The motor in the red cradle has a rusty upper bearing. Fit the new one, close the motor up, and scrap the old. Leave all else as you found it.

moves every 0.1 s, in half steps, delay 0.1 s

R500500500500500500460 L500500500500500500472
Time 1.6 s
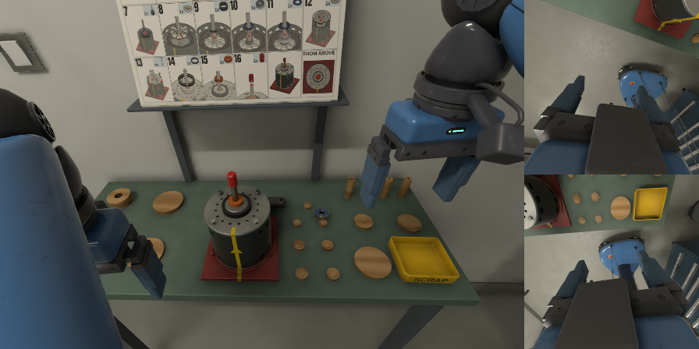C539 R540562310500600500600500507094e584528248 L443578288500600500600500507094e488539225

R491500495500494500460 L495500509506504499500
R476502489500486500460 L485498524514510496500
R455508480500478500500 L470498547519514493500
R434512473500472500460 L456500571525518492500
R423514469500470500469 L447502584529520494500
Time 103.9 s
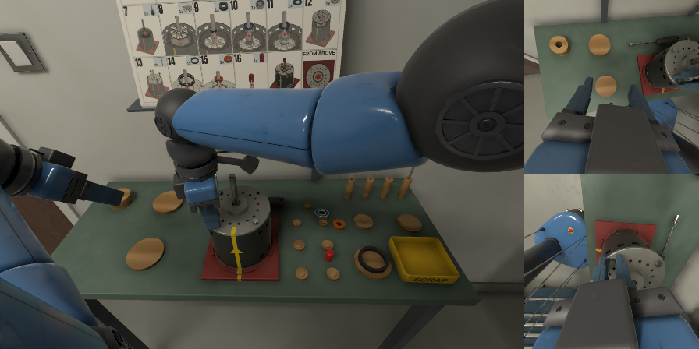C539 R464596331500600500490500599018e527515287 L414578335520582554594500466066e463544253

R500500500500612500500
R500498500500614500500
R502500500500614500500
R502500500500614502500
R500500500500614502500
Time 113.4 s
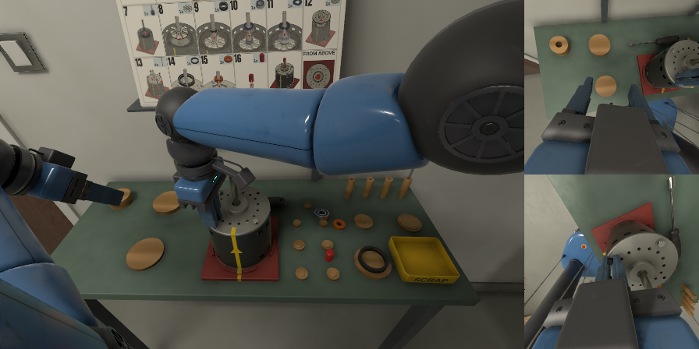C539 R464596331500600500526500597009e527516287 L414578335520582554594500466066e463544253

R500500498500388500500
R500500498500386500500
R500500498500386500500
R500500498500388500500
R500500498500386500500
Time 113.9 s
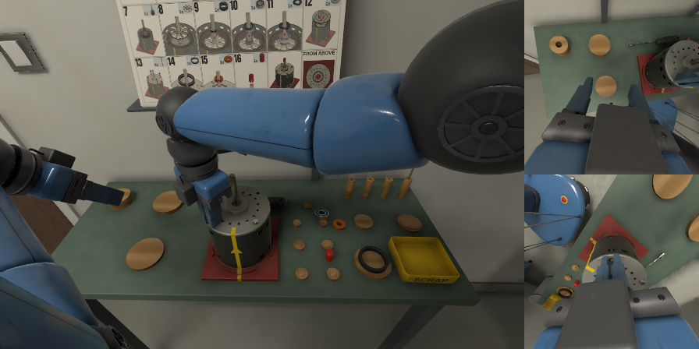C539 R464596331500600500426500567009e527516287 L414578335520582554594500466066e463544253

R500500498500386500500
R500500500500388500500
R500500498500388500500
R500500498502394500515
R500500498500434500509
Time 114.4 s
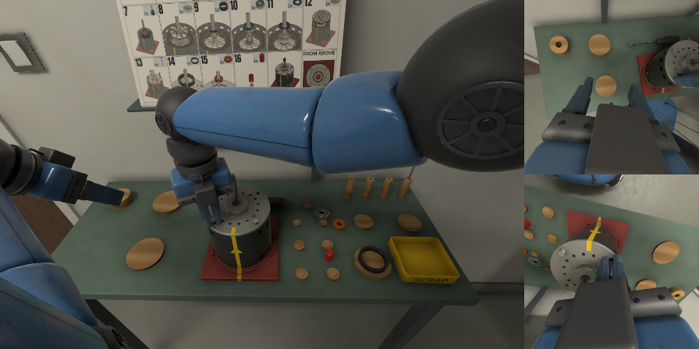C539 R464596331500600500410500456009e527515287 L414578335520582554594500466066e463544253

R500500498500478500500
hold
hold
hold
R500500502500508500500
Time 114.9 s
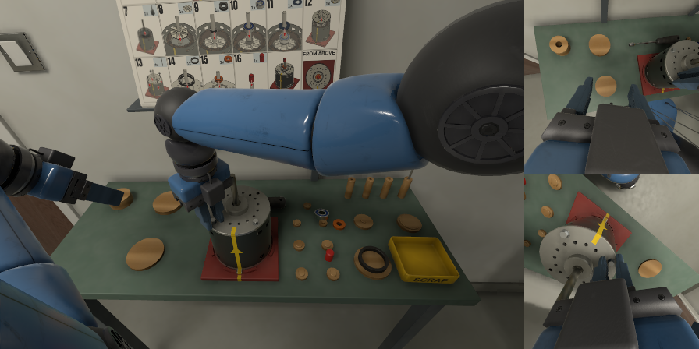C539 R464596330500600500427500431018e527516286 L414578335520582554594500466066e463544253

R500500502500548500500
R502498500500592500500
R502498500500610500500
R500500500500612500500
R500500500500614500500
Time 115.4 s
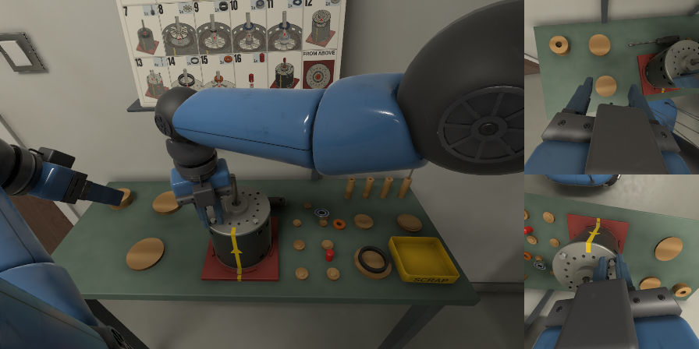C539 R464596331500600500401500483018e527516287 L414578335520582554594500466066e463544253

R500500500500614500500
R500498500500614500500
R500498500500612500500
R500500498500612500500
R500500498500614500500
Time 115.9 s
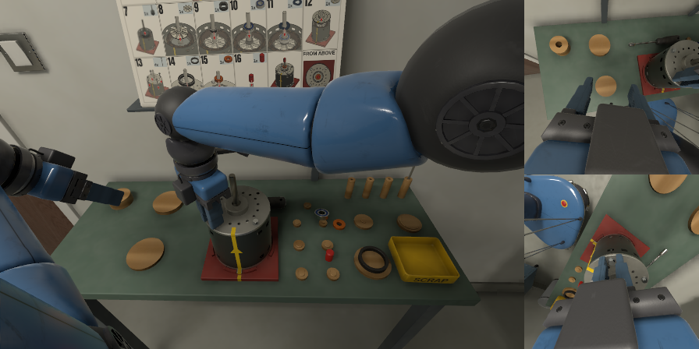C539 R464596331500600500431500572018e527515287 L414578335520582554594500466066e463544253

R500500500500614500500
R500500500500614500500
R500498500500612500500
R500498500500612500500
R502500500500614500500
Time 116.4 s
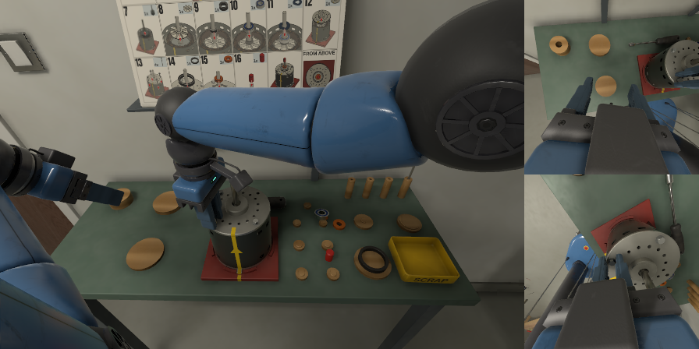C539 R464596331500600500543500591018e527515287 L414578335520582554594500466066e463544253

R502500500500614500500
R500500500500612500500
R500498500500612500500
R500498498500614500500
R500500498500614500500
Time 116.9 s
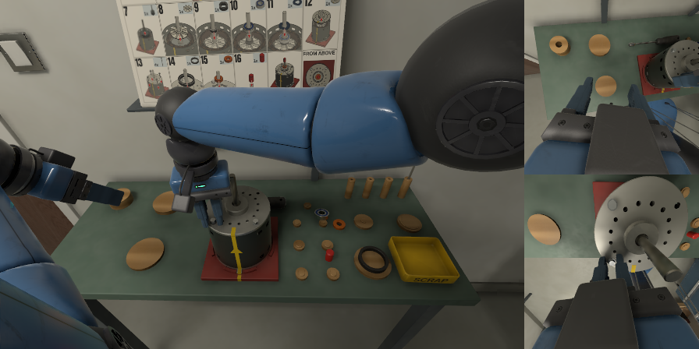C539 R464596331500600500599500515018e527515287 L414578335520582554594500466066e463544253

R500500500500614500500
R500500500502614500500
R500500500502614500500
R500500500500604502482
R500498500500564502500
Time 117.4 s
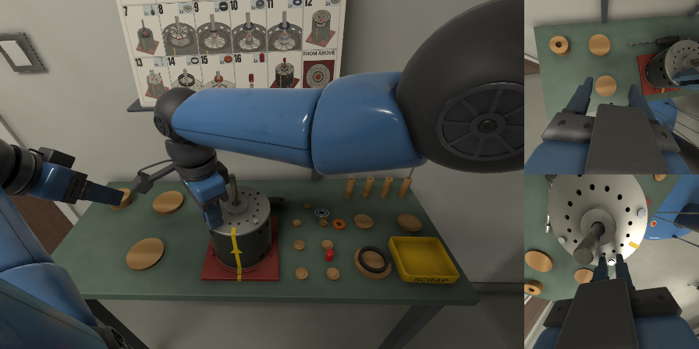C539 R464596331500600500550500413018e527515287 L414578335520582554594500466066e463544253

R502500500500522500500
hold
hold
hold
hold
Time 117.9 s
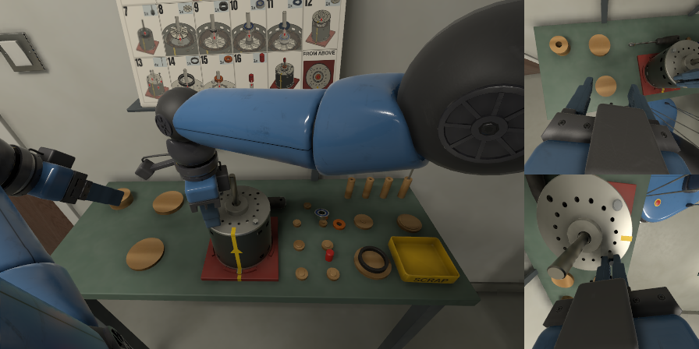C539 R464596331500600500523500403009e527516286 L414578335520582554594500466066e463544253

hold
R500498498500452500500
R500498498500402500500
R500498498500388500500
R500498498500388500500
R500498498500386498500
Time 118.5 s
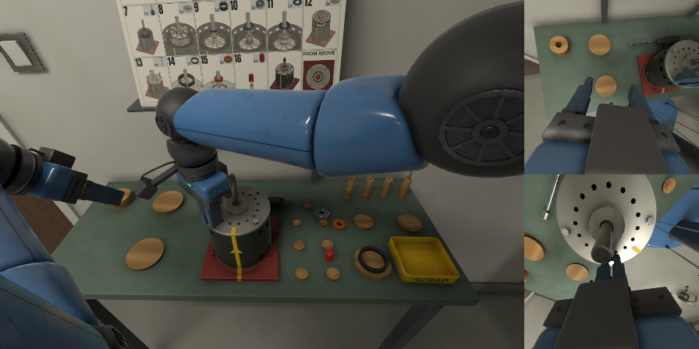C539 R464596331500600500580501439009e528516286 L414578335520582554594500466066e463544253

R500498498500386498500
R500498498500388500500
R500498498500386500500
R500498498500386500500
R500498498500386500500
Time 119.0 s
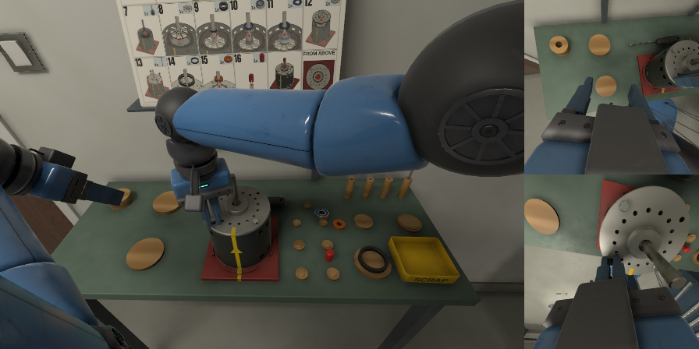C539 R464596331500600500595500533009e528516286 L414578335520582554594500466066e463544253

R500498498500386498500
R500498498500388498500
R500498498500388500500
R500498500500386500500
R500498500500386500500
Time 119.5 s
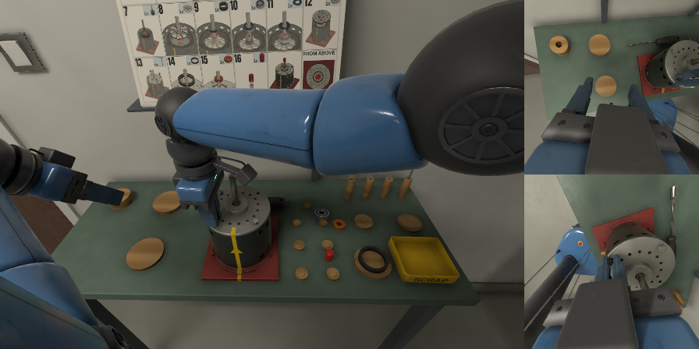C539 R464596331500600500504500600009e527516286 L414578335520582554594500466066e463544253

R500498500500388500500
R500498500500386500500
R500498500500386500500
R500498500500388500500
R500498500500388500500
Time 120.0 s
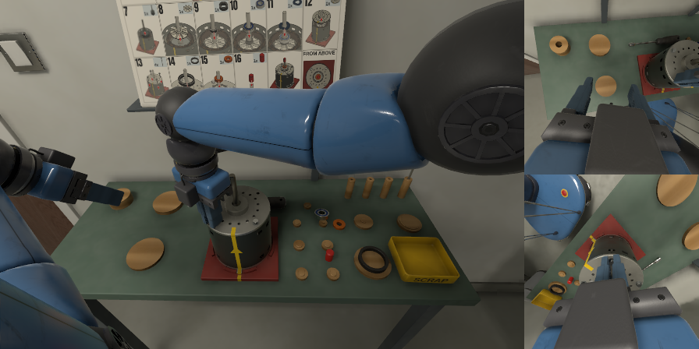C539 R464596331500600500413500549009e527516286 L414578335520582554594500466066e463544253

R500498500500386500500
R500498500500386500500
R500498500500386500500
R500498500500394500514
R500498500500436500509
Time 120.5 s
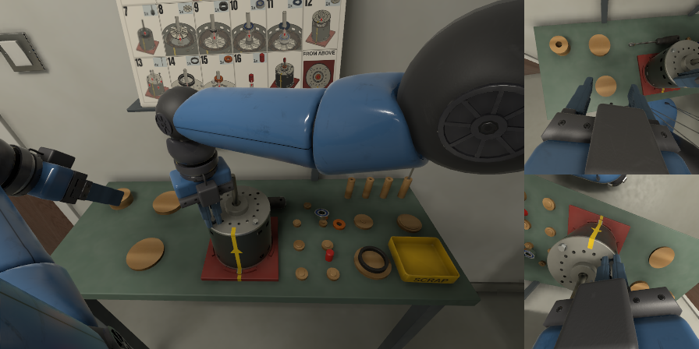C539 R464596331500600500416500446009e527516287 L414578335520582554594500466066e463544253

R500498500502478500500
hold
hold
hold
hold
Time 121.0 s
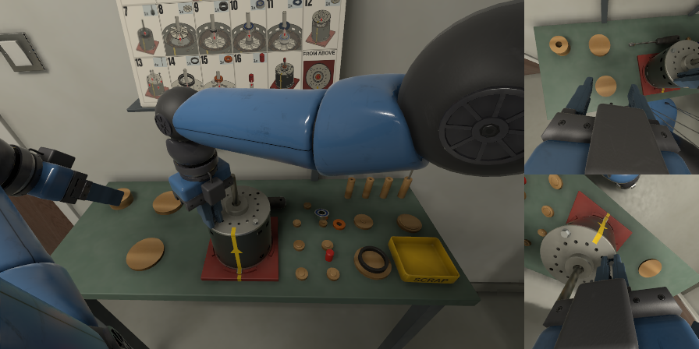C539 R464596331500600500427500431010e528516286 L414578335520582554594500466066e463544253

hold
R502500498500508500500
R500500498500550500500
R500500500500592500500
R500500500500610500500
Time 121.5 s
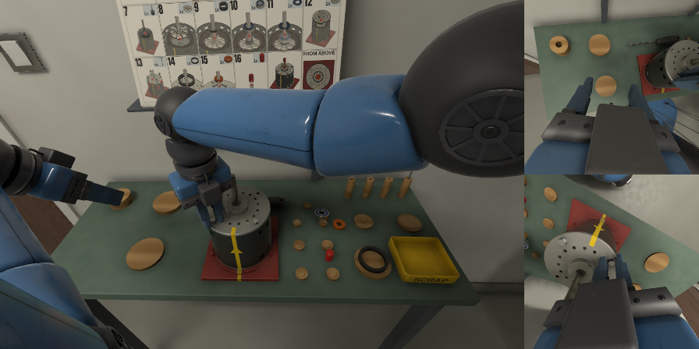C539 R464595331500600501412500453018e528516286 L414578335520582554594500466066e463544253

R502500500500612500500
R500500500500612500500
R500500500500614500500
R500498500500614500500
R502498500500614500500
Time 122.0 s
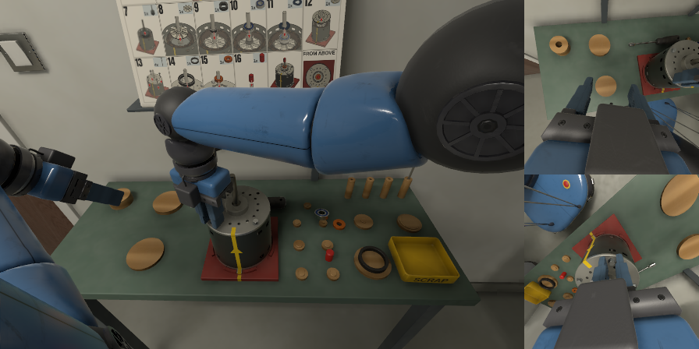C539 R464596331500600500417500556018e527515287 L414578335520582554594500466066e463544253

R500500500500614502500
R500500500500612500500
R500500500500612500500
R500498500500614500500
R502500498500614500500
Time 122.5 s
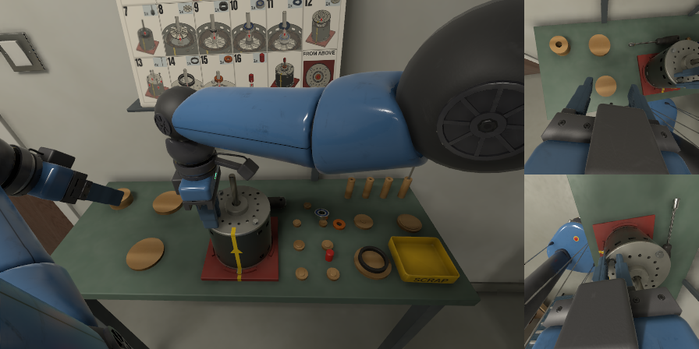C539 R464596331500600500511500599018e527515287 L414578335520582554594500466066e463544253

R500498500500614500500
R500500500500612500500
R500500500500612500500
R500500498500612500500
R500498500500614502500
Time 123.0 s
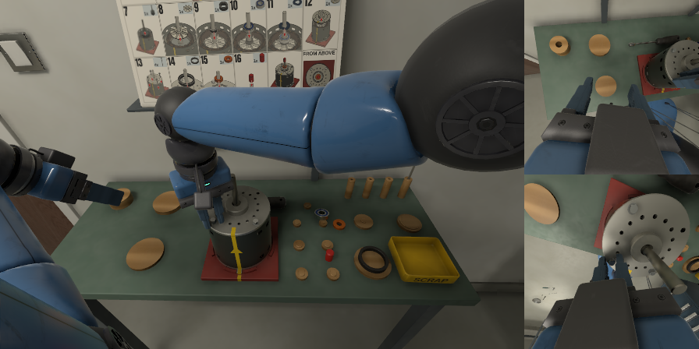C539 R464596331500600500593500536018e527515287 L414578335520582554594500466066e463544253

R500498500500614502500
R502500500500614500500
R500500500500612500500
R500500500500612500500
R500500500500614500500
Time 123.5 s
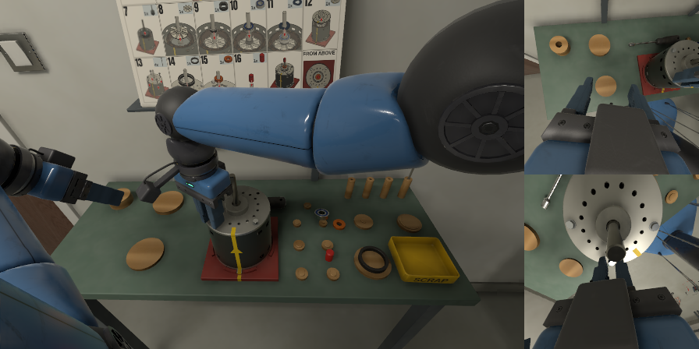C539 R464595331500600500582500443018e527516287 L414578335520582554594500466066e463544253

R500498500500606500482
R500498498500564500500
R500500498500522500500
hold
hold
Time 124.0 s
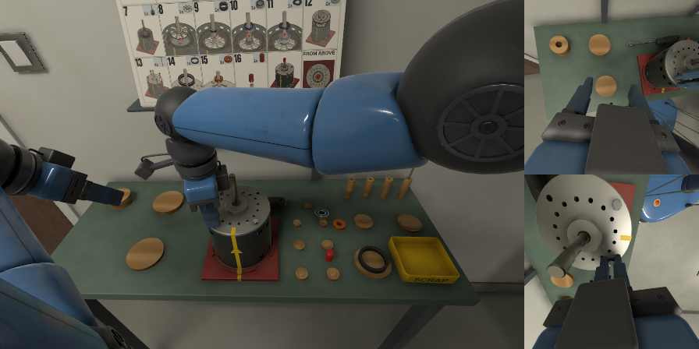C539 R464595331500600500522500403010e527515287 L414578335520582554594500466066e463544253

hold
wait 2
R502498500500452500500
R502498500500402500500
R500498500500388500500
R500498500500388500500
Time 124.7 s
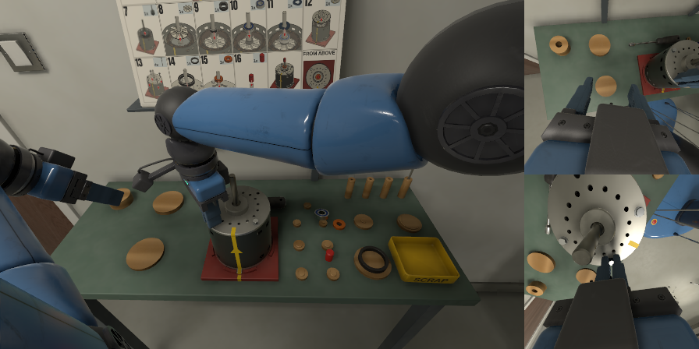C539 R464595331500600500565500424009e527516286 L414578335520582554594500466066e463544253

R500498500500386500500
R500498500500386500500
R500498500500388500500
R500498500500388500500
R500498500500386500500
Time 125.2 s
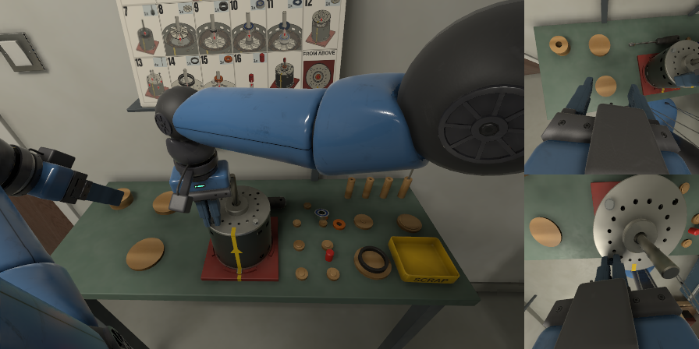C539 R464595331500600500598500522009e527516286 L414578335520582554594500466066e463544253

R500498500500386500500
R500498500500386500500
R500498500500388500500
R500498500500388500500
R500498500500388500500
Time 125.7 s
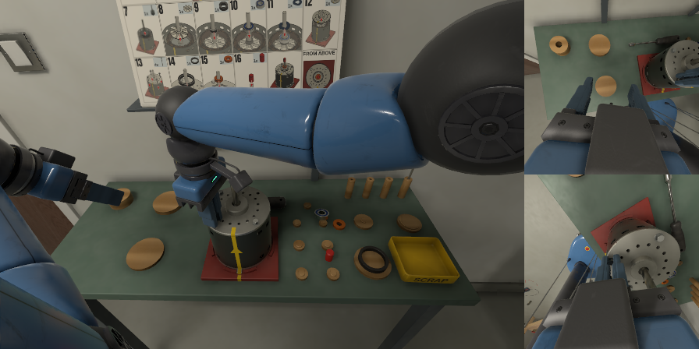C539 R464595331500600500526500597009e528516287 L414578335520582554594500466066e463544253

R500498500500386500500
R500498498500386500500
R500498498500386500500
R500498498500386500500
R500498498500386500500
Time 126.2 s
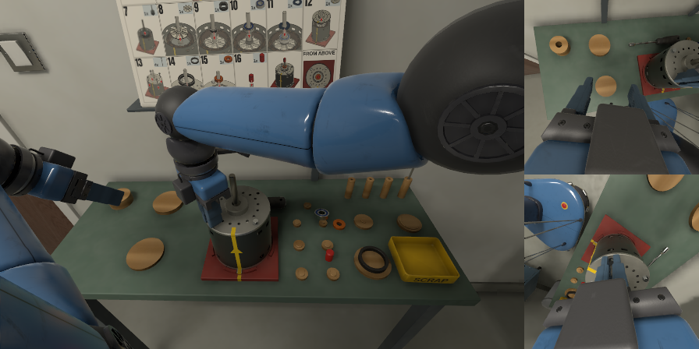C539 R464595331500600500434500575009e527516287 L414578335520582554594500466066e463544253

R500498498500388500500
R500498498500388500500
R500498498500386500500
R500498498500386500500
R500498498500394500515
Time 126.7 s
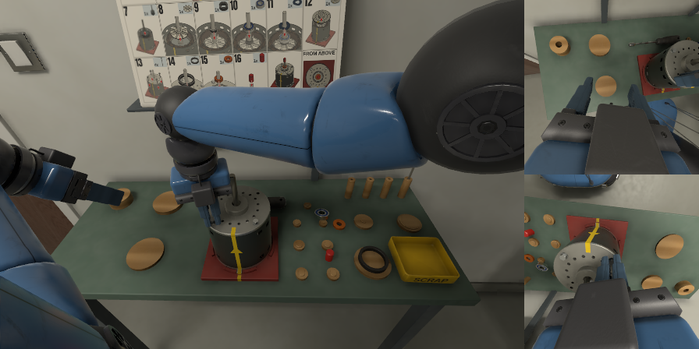C539 R464595331500600500406500465009e527515287 L414578335520582554594500466066e463544253

R500500498500434500509
hold
hold
hold
hold
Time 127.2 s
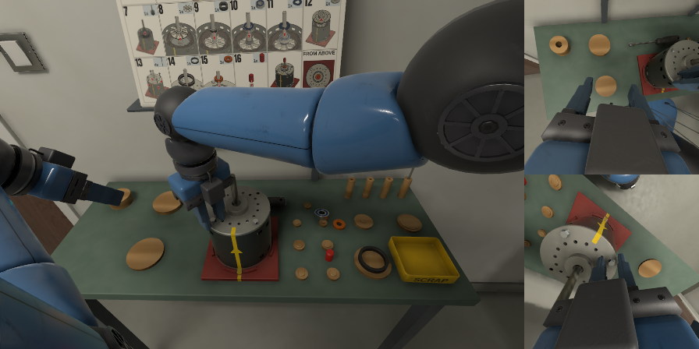C539 R464595331500600500427500431024e527515287 L414578335520582554594500466066e463544253

R502498502500500500500
hold
R500500500500500500504
hold
R500498500500508500500
R500498500500546500500
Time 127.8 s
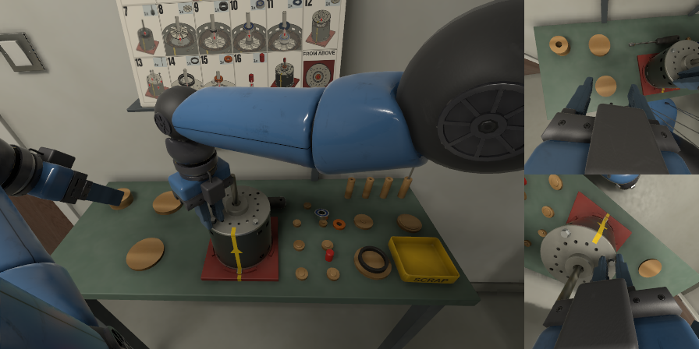C539 R464595331500600500427500431018e527515287 L414578335520582554594500466066e463544253

R500500500500588500500
R500500500500606500500
R502500500500608500500
R502500500500608500500
R500500498500608500500
